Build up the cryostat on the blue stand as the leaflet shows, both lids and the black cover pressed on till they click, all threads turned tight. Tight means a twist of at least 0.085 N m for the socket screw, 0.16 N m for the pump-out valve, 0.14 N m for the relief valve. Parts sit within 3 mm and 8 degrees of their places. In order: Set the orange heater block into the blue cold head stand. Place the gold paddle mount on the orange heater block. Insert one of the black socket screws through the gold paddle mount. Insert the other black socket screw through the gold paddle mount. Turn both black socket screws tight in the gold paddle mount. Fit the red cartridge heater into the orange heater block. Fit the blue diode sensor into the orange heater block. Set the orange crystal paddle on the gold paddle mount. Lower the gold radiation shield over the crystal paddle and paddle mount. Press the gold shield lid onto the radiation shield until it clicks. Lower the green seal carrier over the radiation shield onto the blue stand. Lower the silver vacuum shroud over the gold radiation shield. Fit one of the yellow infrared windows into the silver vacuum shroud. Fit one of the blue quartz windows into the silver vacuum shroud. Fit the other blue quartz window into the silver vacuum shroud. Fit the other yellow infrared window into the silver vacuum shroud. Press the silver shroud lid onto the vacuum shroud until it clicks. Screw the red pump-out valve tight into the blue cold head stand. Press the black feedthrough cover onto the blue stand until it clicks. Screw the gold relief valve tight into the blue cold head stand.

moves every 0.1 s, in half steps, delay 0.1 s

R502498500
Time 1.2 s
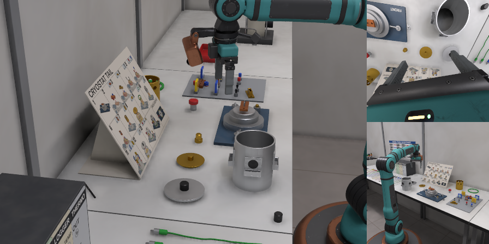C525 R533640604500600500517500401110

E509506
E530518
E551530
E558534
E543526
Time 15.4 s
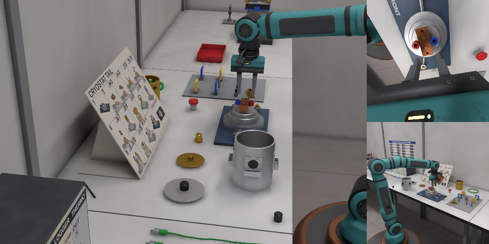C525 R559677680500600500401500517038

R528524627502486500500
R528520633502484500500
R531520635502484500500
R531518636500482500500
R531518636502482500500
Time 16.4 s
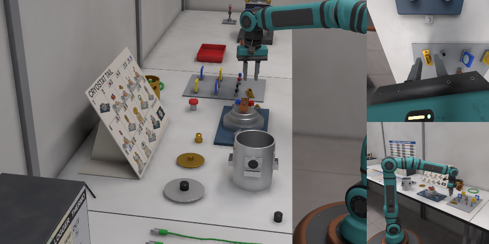C525 R570685732500600499400500495031

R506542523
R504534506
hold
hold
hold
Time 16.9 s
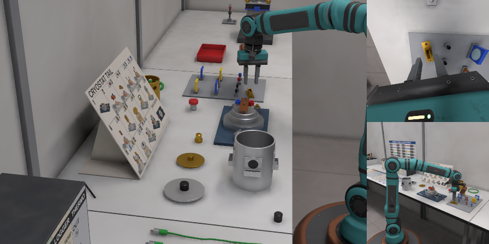C525 R571692739500600500400500492031

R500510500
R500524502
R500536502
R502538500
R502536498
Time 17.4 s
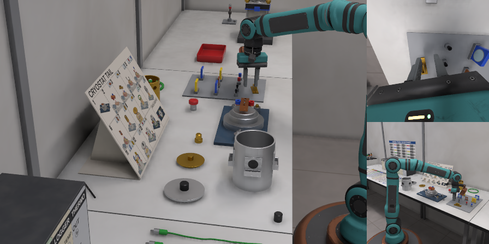C525 R571695739500600500400500492031

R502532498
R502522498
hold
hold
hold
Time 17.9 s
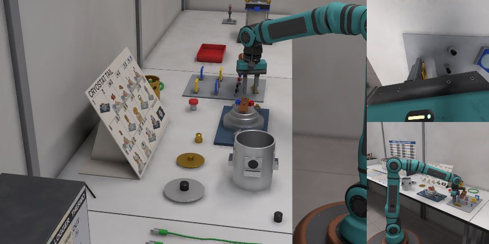C525 R571702739500600500400500492031

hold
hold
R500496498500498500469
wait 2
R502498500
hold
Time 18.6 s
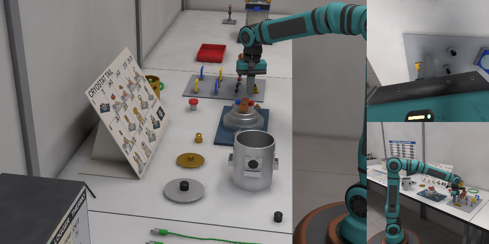C525 R571702739500600500400500491000

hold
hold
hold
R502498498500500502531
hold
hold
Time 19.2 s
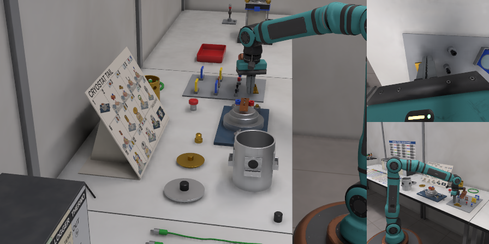C525 R571702739500600500400500491013

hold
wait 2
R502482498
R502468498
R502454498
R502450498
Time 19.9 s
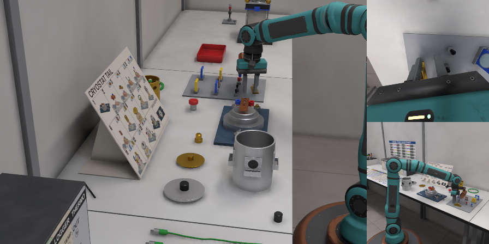C525 R571700739500600500400500491031

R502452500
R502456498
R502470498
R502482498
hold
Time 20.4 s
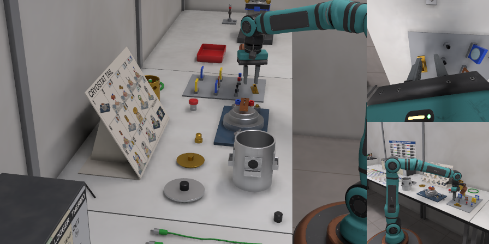C525 R571691739500600500400500491031

hold
hold
R514492519500506500500
R526488542500510500500
R535482559500514500500
R534484560500514500500
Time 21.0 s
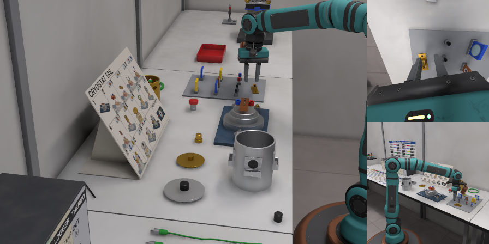C525 R573690742500600500400500494031

R526500543
R516520522
R508524508500502500500
hold
hold
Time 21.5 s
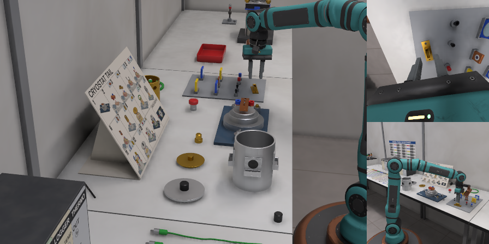C525 R577691750500600500400500500031

hold
hold
R500510498
R500524498
R500536498
R502538498500500498500
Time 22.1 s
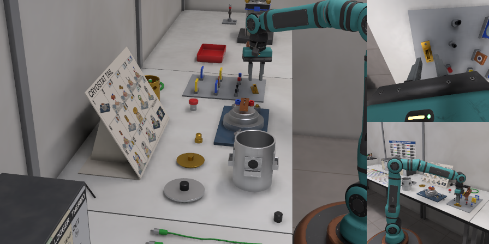C525 R577693751500600500400500500031

R502536498
R502534498
R502522498
hold
hold
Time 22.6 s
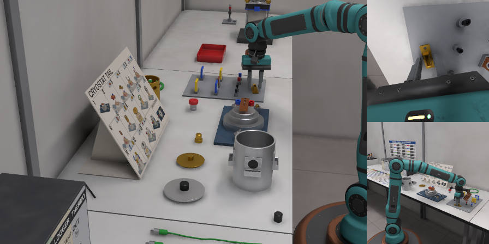C525 R577701750501600500400501500031

hold
R502496498500500502469
hold
hold
hold
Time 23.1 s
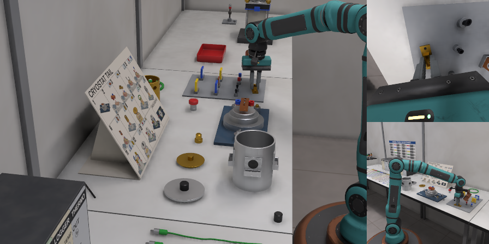C525 R577702750500600500400500500012

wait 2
R502478496
R500458488
R494442464500502500500
R486438434500504500500
R477442402500506500500
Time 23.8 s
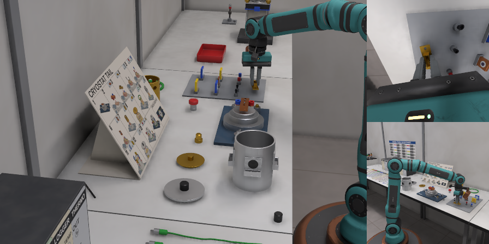C525 R576696747500600500400500501012

R472444382500508500500
R471446373500508500500
R472444371500510500500
R472444371498510500500
R470442372498510500500
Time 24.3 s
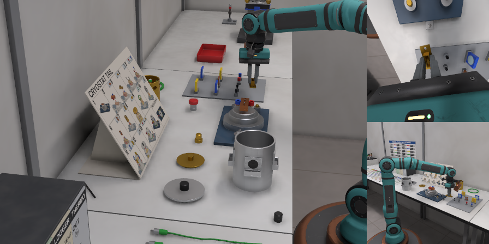C525 R570684723500600500400500507012

R470444372498508500500
R470446370498508500500
R470448368498508500500
R471452366498508500500
R469456367498508500500
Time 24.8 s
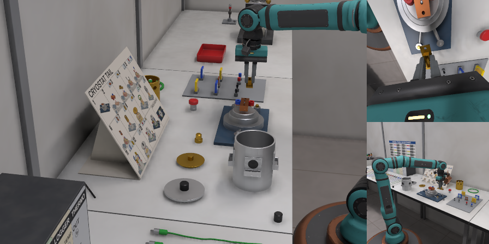C525 R564673696501600500401501513012

R470464369498508500500
R472478383498508500500
R478494404
R487516435
R494530465500502500500
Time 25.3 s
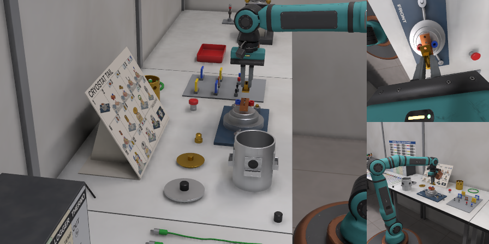C525 R558669672501600500402501518012

R499528484
hold
R502504498
hold
hold
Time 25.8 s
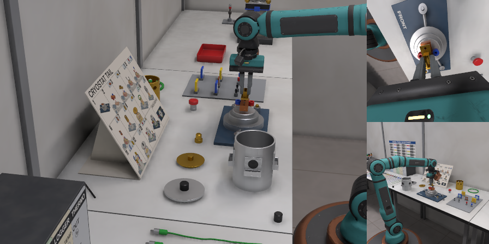C525 R557673669501600500402501519012

hold
R502506502
R502516502
R500522502
R500522500
R500518500
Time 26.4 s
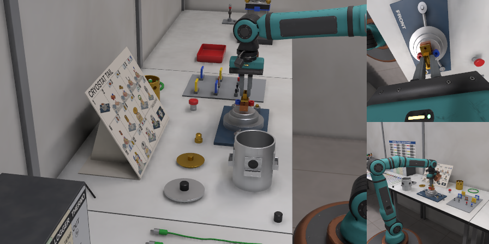C525 R557676669501600500402501519012

R502516500
hold
hold
hold
R502500500500500500511
